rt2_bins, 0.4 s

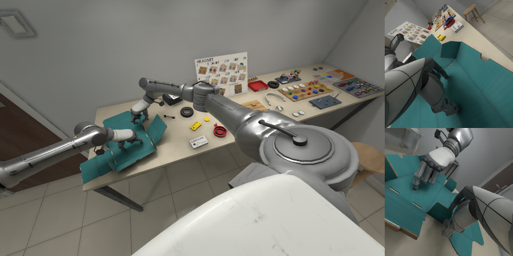R 748 -84 42, 3 21 -98, -3 98 21, 12, tips 16 31 122, 18 72 123, 7 47 80, -11 44 71. L 620 10 18, 8 -1 -100, 1 100 -1, 51, tips 11 -4 134, 16 -96 135, 7 -47 80, -11 -43 71. Base. Camera 118 -45 627, 54 -36 -76, -56 -83 0

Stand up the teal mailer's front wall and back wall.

0 128 129 128 128 128 128 252 129 132 128 128 126 128 128 128 128 128 128 128 128 128 128 128 128 128 170 128 128 128 128 128 128 128 128 128 128 128 128 128 128 128
